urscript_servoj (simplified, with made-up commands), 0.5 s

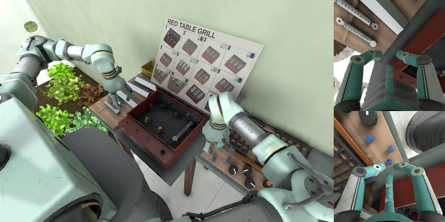R joints 82 37 -92 104 -130 102 93, 486 -171 56, 0 0 -100, -53 85 0, 23, tips 0 -20 146, 17 10 147, -17 9 146. L joints 86 61 -89 129 -126 105 10, 383 269 113, 1 -4 -100, 91 -40 3, 38, tips 0 27 147, 24 -13 147, -23 -13 147. Torso joints 402. Base. Camera 147 -286 676, 44 47 -77, 67 -74 -7
right: servoj([1.4356, 0.6487, -1.6142, 1.8088, -2.2622, 1.7827, 1.6308])
right: rq_move(214)
right: set_thumb([0.000, -0.020, 0.146])
right: set_index([0.017, 0.010, 0.147])
right: set_middle([-0.017, 0.009, 0.146])
left: servoj([1.5055, 1.0696, -1.5516, 2.2493, -2.2021, 1.8413, 0.1813])
left: rq_move(187)
left: set_thumb([0.000, 0.027, 0.147])
left: set_index([0.024, -0.013, 0.147])
left: set_middle([-0.023, -0.013, 0.147])
set_torso([0.402])
set_base([0.000, 0.000, 0.0000])

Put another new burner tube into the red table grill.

right: servoj([1.4354, 0.6474, -1.6147, 1.8041, -2.2614, 1.7823, 1.6278])
right: rq_move(213)
left: servoj([1.3693, 1.3202, -1.5663, 2.2101, -2.2610, 1.7448, 0.3333])
